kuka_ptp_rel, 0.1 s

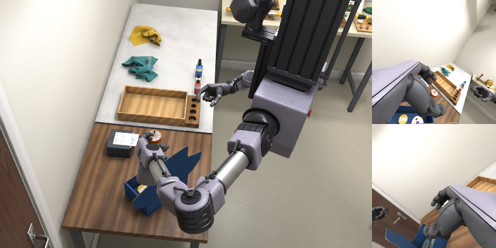R joints -33 45 136 94 -23 25, 343 -163 319, 5 98 -19, 100 -5 0, 50, tips 15 14 124, 23 79 125, 5 79 125, -11 40 66, -27 37 60. L joints -20 99 131 159 -15 -11, 378 217 412, -17 -85 -50, -98 19 0, 61, tips 15 -8 124, 24 -85 126, 5 -84 125, -11 -40 66, -27 -37 60. Torso joints 762. Base. Camera -78 1069 1562, 26 -63 -73, -90 -44 6

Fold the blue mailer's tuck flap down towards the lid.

R: PTP_REL {A1 -0.02, A2 0.49, A3 -0.04, A4 0.44, A5 0.35, A6 -0.18}
R: GRIP(50.2)
L: PTP_REL {A1 0.12, A2 -0.50, A3 0.42, A4 -2.12, A5 0.23, A6 1.91}
L: GRIP(61.7)
SET_base({forward -4.0, left 31.1, turn_left -1.45})
